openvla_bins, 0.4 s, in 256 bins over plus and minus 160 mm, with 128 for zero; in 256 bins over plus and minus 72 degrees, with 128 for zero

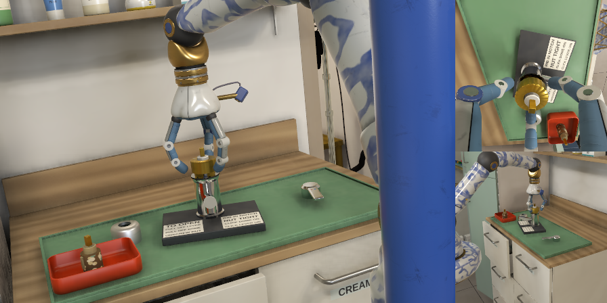R -46 20 1018, 12 96 25, -24 28 -93, 59, tips 0 -38 146, 33 19 147, -33 18 146. Base. Camera 1278, -12 -96 -25

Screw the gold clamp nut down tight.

128 128 128 123 90 118 83 128 133 129 124 126 128 132 126 128 128 128 128
